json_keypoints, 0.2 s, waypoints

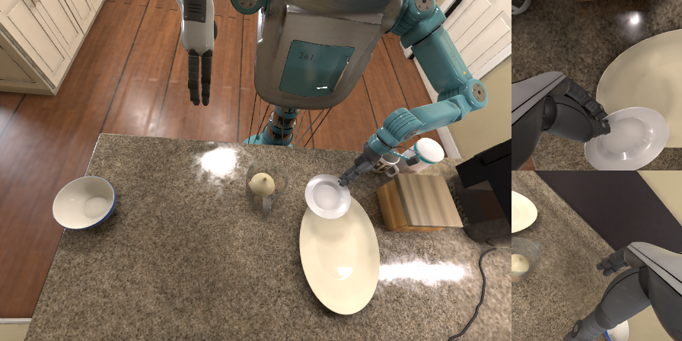R 395 -318 372, 0 0 -100, 100 0 0, 96, tips 15 -12 123, 21 106 124, 4 106 125. L 485 90 96, 57 -70 -42, 27 -32 91, 0, tips 16 -41 125, 22 -54 125, 3 -53 125. Camera 763 -258 708, -44 11 -89, 0 99 13
{"right": {"points": [395.3, -318.1, 491.5, 337.3, -318.1, 371.5, 453.3, -318.2, 371.5], "thumb": [15.0, -12.0, 123.1], "index": [21.2, 105.6, 124.3], "middle": [4.0, 106.3, 125.3]}, "left": {"points": [415.7, 174.6, 146.6, 487.3, 87.2, 104.9, 481.8, 93.7, 86.7], "thumb": [15.8, -41.4, 124.5], "index": [21.8, -53.9, 125.1], "middle": [3.5, -53.4, 124.8]}}

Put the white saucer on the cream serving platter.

{"right": {"points": [395.2, -318.3, 491.7, 337.2, -318.3, 371.7, 453.2, -318.3, 371.7]}, "left": {"points": [449.5, 175.0, 146.2, 532.2, 97.8, 104.9, 526.1, 103.5, 86.8], "thumb": [19.3, -74.0, 106.9], "index": [19.2, -33.2, 114.8], "middle": [4.6, -42.7, 119.7]}}
